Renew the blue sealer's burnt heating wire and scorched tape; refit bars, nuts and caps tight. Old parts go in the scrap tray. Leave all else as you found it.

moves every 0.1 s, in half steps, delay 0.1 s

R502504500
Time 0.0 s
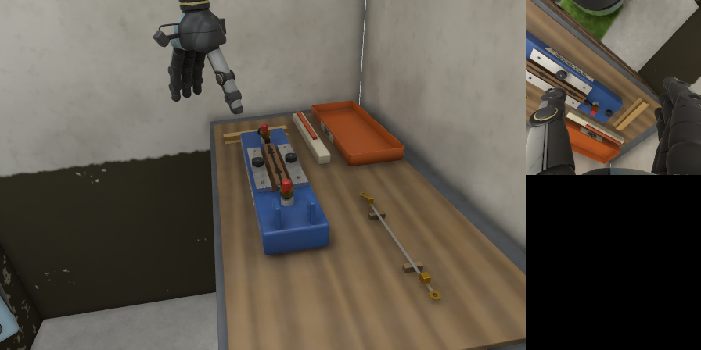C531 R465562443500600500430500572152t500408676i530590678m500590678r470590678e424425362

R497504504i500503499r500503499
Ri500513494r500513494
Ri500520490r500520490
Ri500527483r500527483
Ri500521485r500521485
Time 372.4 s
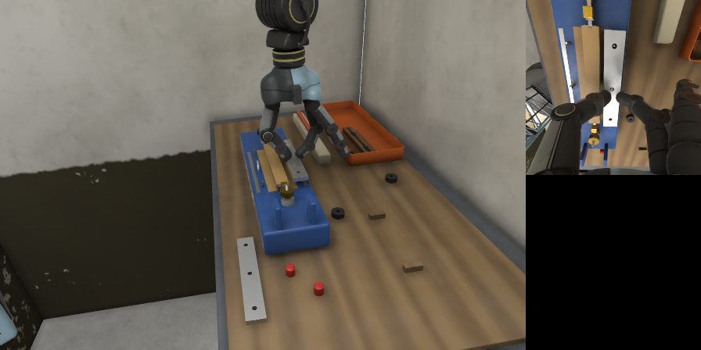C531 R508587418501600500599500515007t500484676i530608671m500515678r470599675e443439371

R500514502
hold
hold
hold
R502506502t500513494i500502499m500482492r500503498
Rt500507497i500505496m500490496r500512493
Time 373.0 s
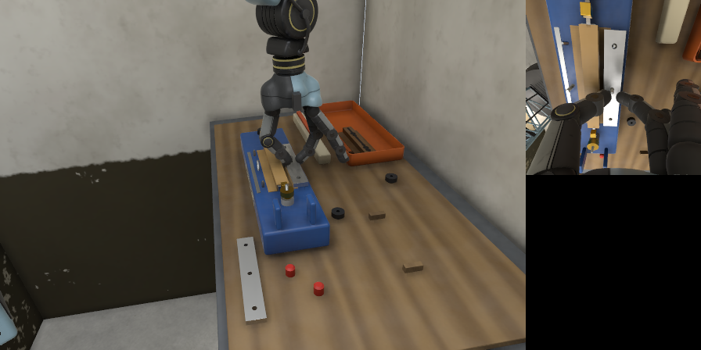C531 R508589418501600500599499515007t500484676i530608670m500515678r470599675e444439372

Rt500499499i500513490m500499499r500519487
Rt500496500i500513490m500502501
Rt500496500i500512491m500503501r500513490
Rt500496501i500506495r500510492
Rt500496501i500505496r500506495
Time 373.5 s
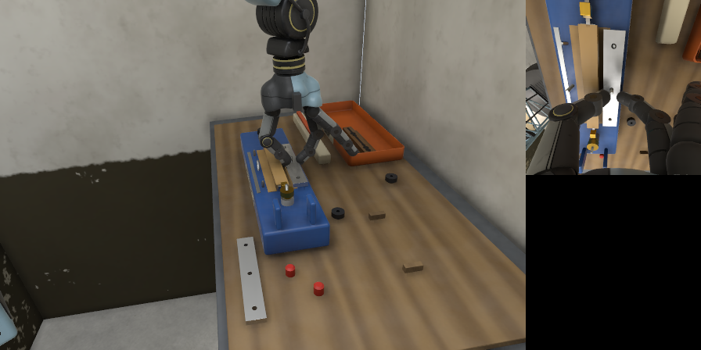C531 R508589418501600500599499515011t500483675i530620661m500517678r470622659e444440372

Rt500496501i500504496
R502496502t500496501i500503497
R502480502t500496501i500503497
R502466502i500505496
R502460500t500501500
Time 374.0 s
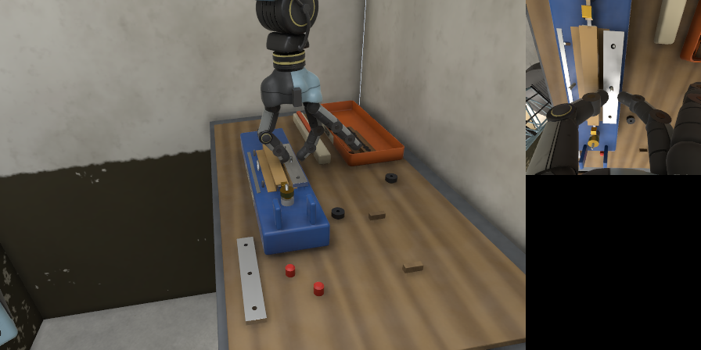C531 R508585418501600500599499515015t500479676i530622659m500517678r470624657e442438370

R502472500i500503497
R502488502
hold
hold
hold
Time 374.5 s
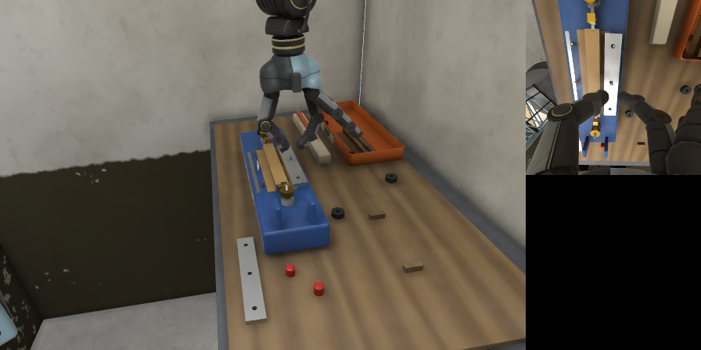C531 R508581418501600500599499515013t500480676i530625656m500517678r470624657e440436368

R499486496500492500500t500498500m500502500
R496470489500482500500
R490474472500460500500m500502500
R486492459500438502500
R484504449500426502500
R481504446500422500500
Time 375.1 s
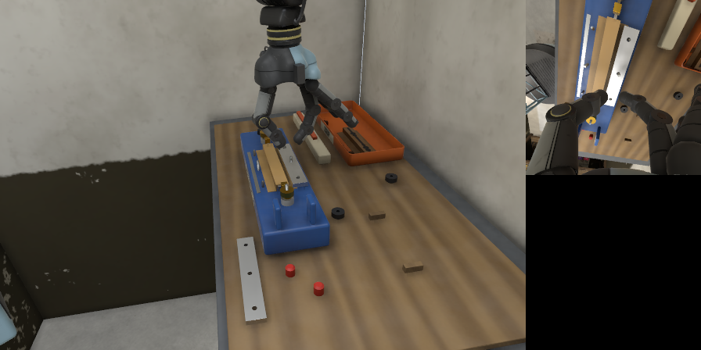C531 R506576411500600500588500548017t500479676i530625656m500519678r470624657e440430358

R481502446500420500500
R480502448498420500500
R482502448498422500500
R481504446498422502500
R481504446500422502500
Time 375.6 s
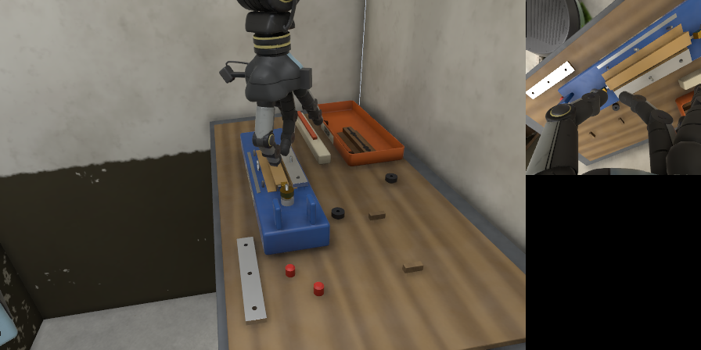C531 R500576396501600500532499595018t500479676i530625656m500520678r470624657e440425344

R481504446500422502500
R481502446500422500500
R480502448498420500500
R482504448498420500500
R482504448498422502500
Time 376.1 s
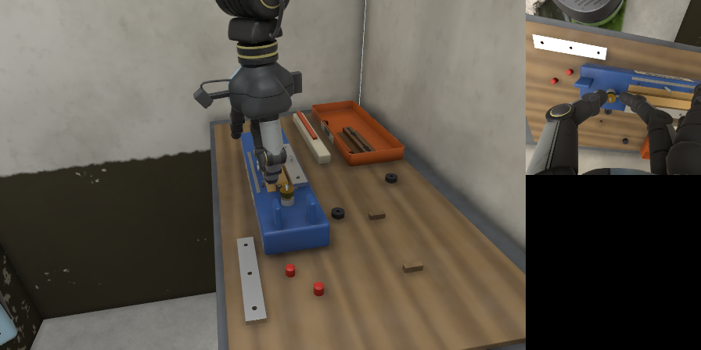C531 R494576382501600501460500592018t500478676i530625656m500520678r470624657e438421332

R483504446500422502500
R481502446500422500500
R481502446500422500500
R480504448498420500500
R482510448498422500500
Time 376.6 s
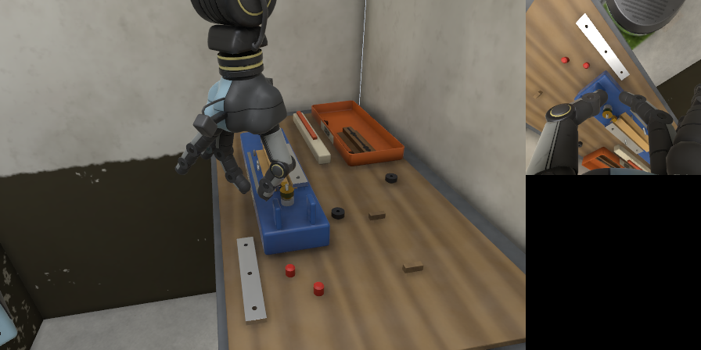C531 R488576367500600501409500542018t500478676i530625656m500520678r470624657e434418321

R482520450498426500500
R485548459500438502500
R491574470500456502500
R496574487500476500500
R498554498
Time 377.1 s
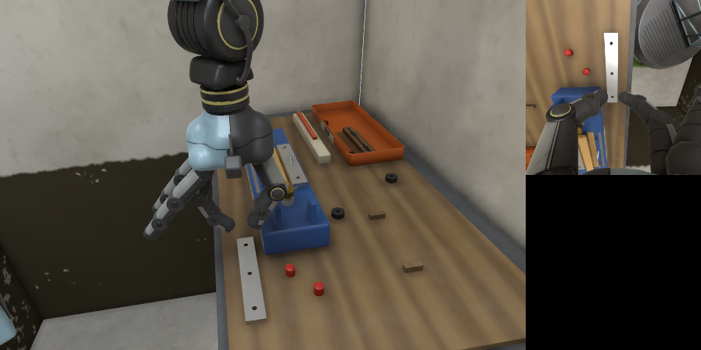C531 R484587356499600501401499488018t500478676i530625656m500520678r470624657e443421317

R498530502498500500500
hold
hold
hold
hold
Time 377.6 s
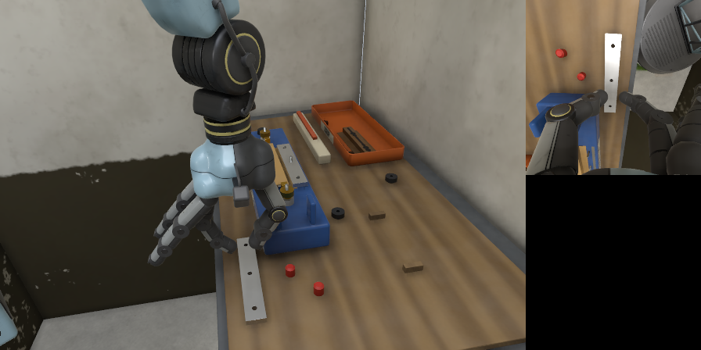C531 R484592356500600500401500486018t500478676i530625656m500520678r470624657e446423319

hold
R502524502
R502544502
R502552502
R502544502
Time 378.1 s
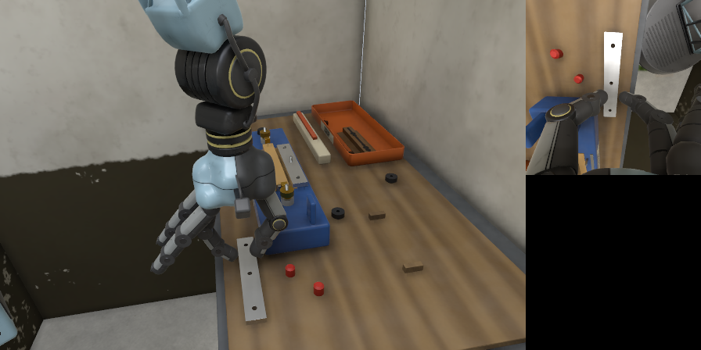C531 R484599356499600500401499486018t500478676i530625656m500520678r470624657e452426322

R500536500
R502530502
R502518502
hold
Rt500498501
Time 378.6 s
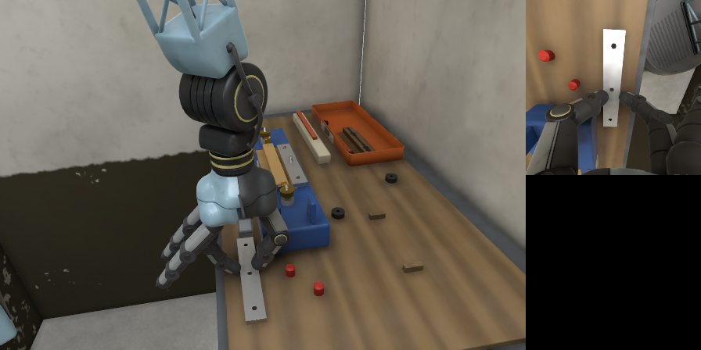C531 R484604356500600500401500487017t500480675i530625656m500520678r470624657e456429325

hold
Rt500499501m500497500
Rt500503501m500494500
hold
Rt500503501m500499500
Rt500504500
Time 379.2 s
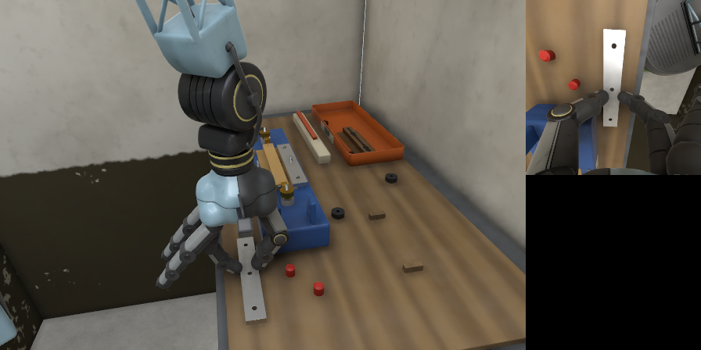C531 R485603356501600500401501487014t500481676i530625656m500518679r470624657e455429325

Rt500505500
R498512502m500499499
Rt500505500
Rt500505500
Rt500506500
hold
Rt500505500
Rt500503499i500499501m500495498
Rt500508497i500494505m500486495r500494505
Rt500513494i500493506m500480491r500493506
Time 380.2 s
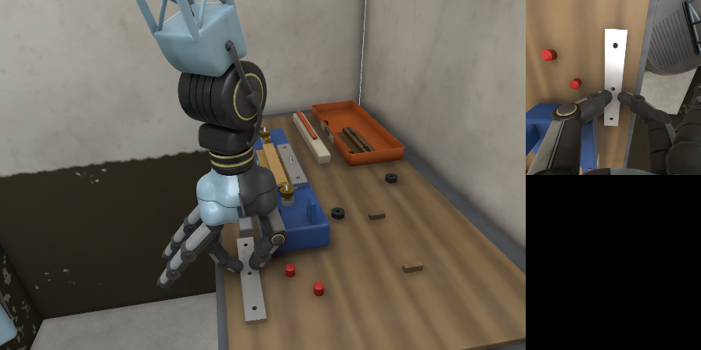C531 R485603356501600500401501486007t500486676i530625657m500516678r470624657e455429325

Rt500514494i500493506m500479491r500492506
R496510499i500492506r500492506
R496500499i500492506r500492506
R496484499i500492506r500492505
R500454502i500492505r500492505
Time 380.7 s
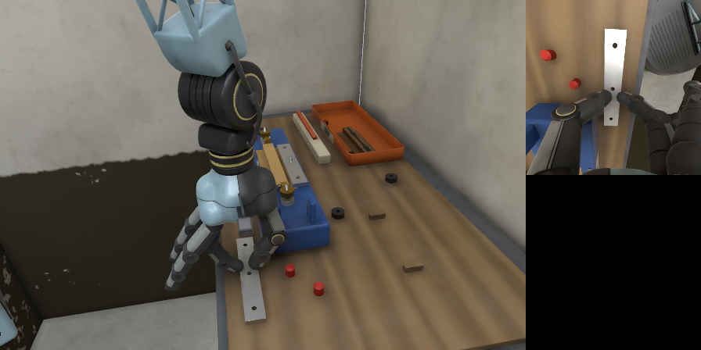C531 R484603356500600500401500487007t500486676i530613667m500516678r470612667e454428324

R503426505i500492505r500492505
R502404511i500492505r500492505
R502398525i500492504r500492505
R502418559
R507448592
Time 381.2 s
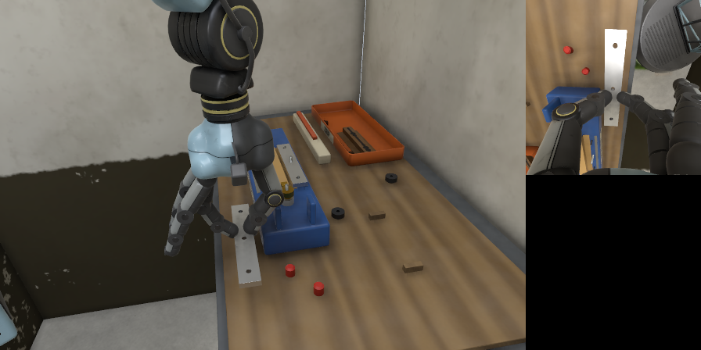C531 R484580359500600500401500486007t500486676i530600674m500516678r470600675e436418316

R509478615i500496502r500499500
R508496621
R506504623
R506504625r500498501
R506504623
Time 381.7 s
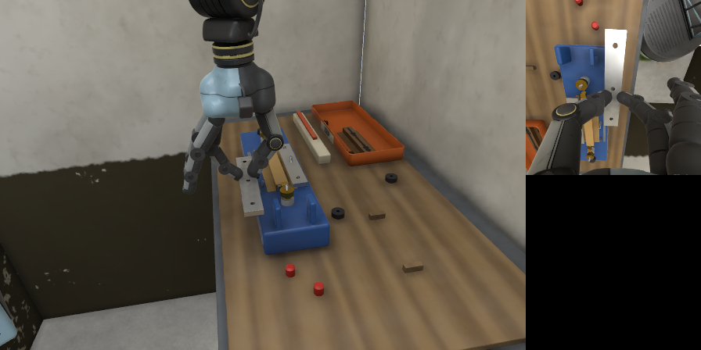C531 R486575389499600499401499487007t500486676i530595676m500516678r470598675e444423329

R506504621
R507512615
R505520602
R505532566
R503538529
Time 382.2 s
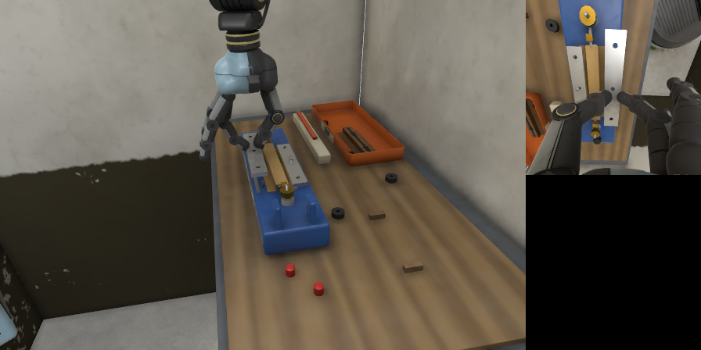C531 R488578418499600499401499486007t500486676i530595676m500516678r470596676e454432344

R503528507
hold
hold
hold
hold
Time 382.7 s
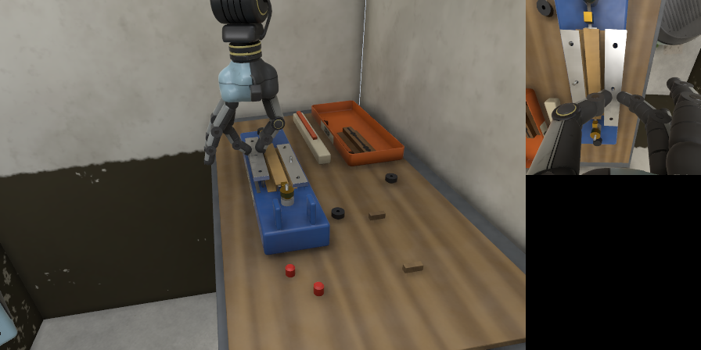C531 R488582420500600500401500486007t500486676i530595676m500516678r470596676e456434346

hold
R502502500500498500500
R504504501
R504508501
R502512502
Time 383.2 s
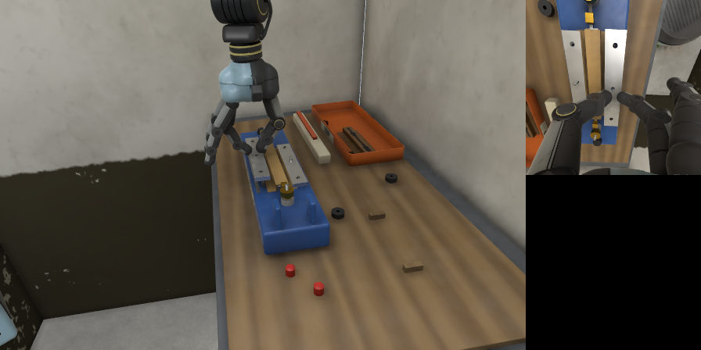C531 R488583420500600500401500486007t500486676i530595676m500516678r470596676e456434346

R500514502
R500512502
hold
hold
hold
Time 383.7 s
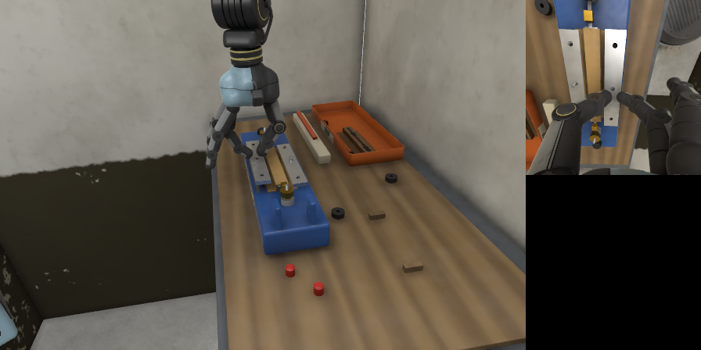C531 R488584420500600500401500485007t500485676i530595676m500515678r470596676e457435346

R502512502
R502522502
R502526502e493498505
R500522500
R500514500
hold
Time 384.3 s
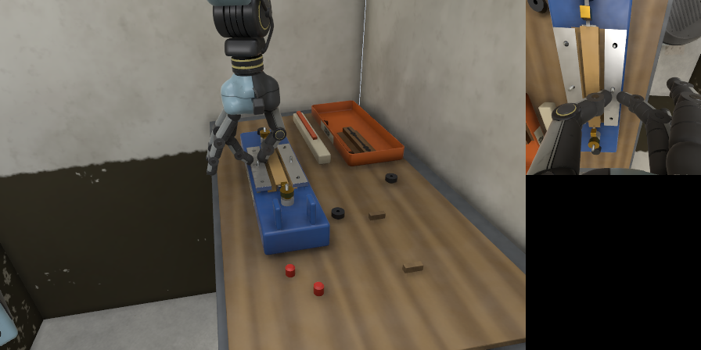C531 R488589420500600500401500485007t500485676i530595676m500515678r470596676e458437349

hold
hold
Rt500510495i500507496m500484493r500507496
Rt500502498i500517491m500494497r500520488
Rt500496500i500527482m500501500r500520488
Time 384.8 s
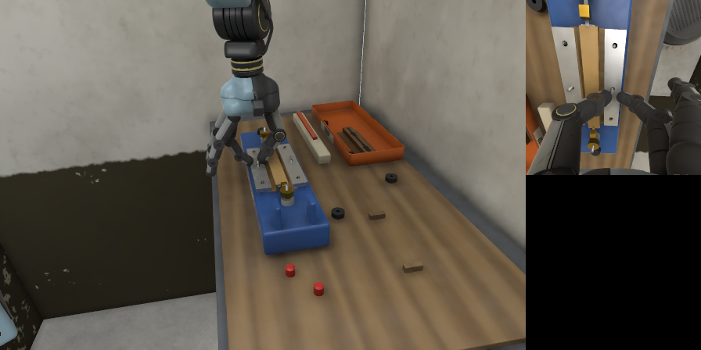C531 R488589420500600500401500485007t500485676i530603673m500515678r470603672e458437349

Rt500495500i500521485m500502500r500516489
Rt500495500r500513490
Ri500505495
Rt500496500
R502500502t500497501i500502499
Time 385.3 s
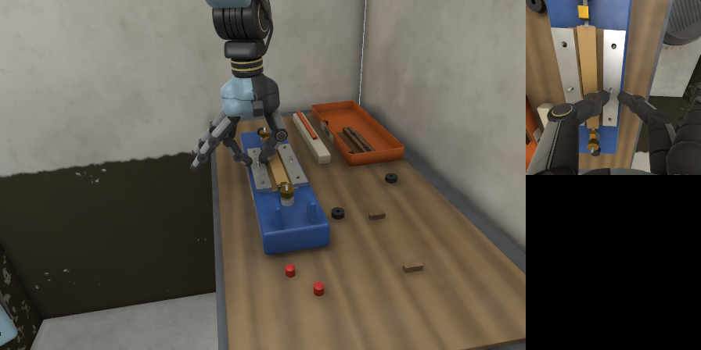C531 R488589419500600500401500486013t500481675i530623657m500517678r470624657e458437349

R502488502
R502472502
R502462502t500501500
R502464502
R502480502
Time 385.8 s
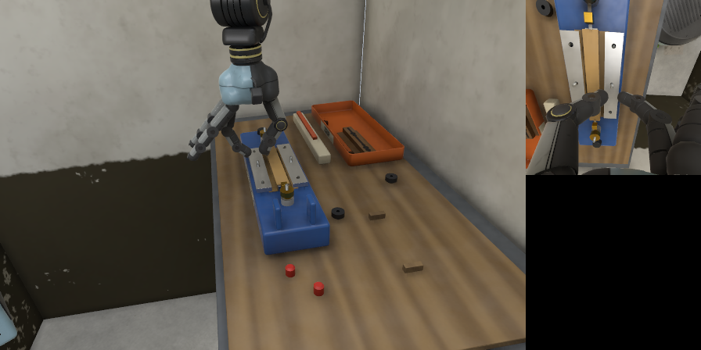C531 R488581420500600500401500485014t500480676i530625657m500517678r470624657e455433346

R502496502
hold
hold
R513504494500514500500t500498500m500502500
R525506484500532500500t500495500m500506500
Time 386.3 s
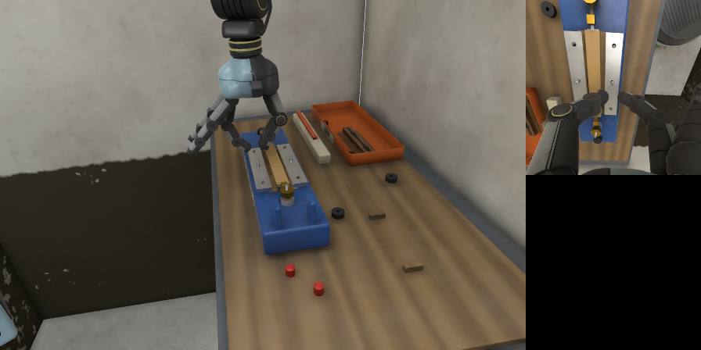C531 R489580419500600500401500489015t500480676i530625657m500518678r470624657e454433345

R541508472500552500500t500491500m500509500
R553508464500566500500m500508500
R559510459500572500500
R562510458500574500500
R562510458500576500500
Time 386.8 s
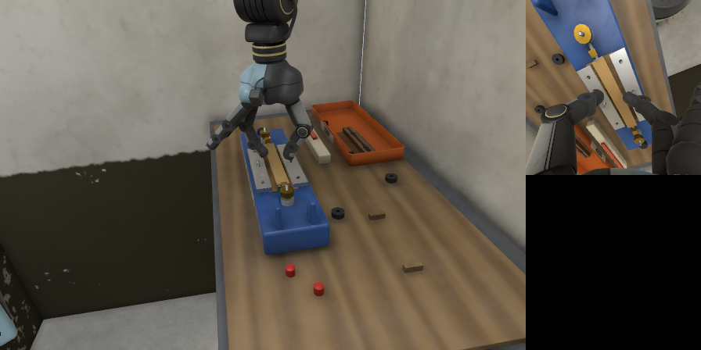C531 R502582409500600500411500546032t500471676i530625657m500527678r470624657e455433345

R560510457500576500500
R559510459500576500500
R559510459500576500500
R562510458498576500500
R562514458498574500500
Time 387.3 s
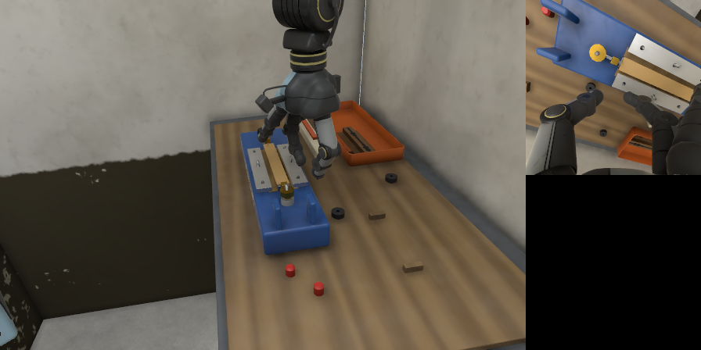C531 R518584397500600501464499593033t500471676i530625657m500527678r470624657e457435346

R555528462500568500500
R546544469500556498500
R530552481498534498500
R511550494498514500500
R502532500
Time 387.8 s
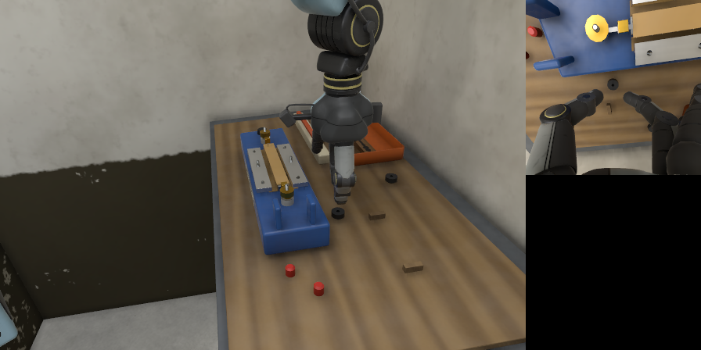C531 R527594390500600500505500600033t500471676i530625657m500527678r470624657e463441350

hold
hold
hold
hold
R502520502
R501536504
